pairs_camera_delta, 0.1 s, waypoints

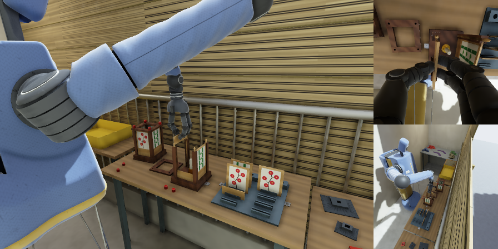R -32 49 1031, 8 96 28, 84 8 -54, 0, tips 0 -12 176, 15 10 178, -15 9 178. Base. Camera 595, -4 -95 -31

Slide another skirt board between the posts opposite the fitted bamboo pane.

position x=+1 y=+7 z=+3 rotation rx=-0.1 ry=-1.6 rz=-0.4 thumb thumb_x=+0 thumb_y=+13 thumb_z=-6 index index_x=+0 index_y=-9 index_z=-4 middle middle_x=+0 middle_y=-10 middle_z=-4 | base forward=+0 left=+1 turn_left=+0.0
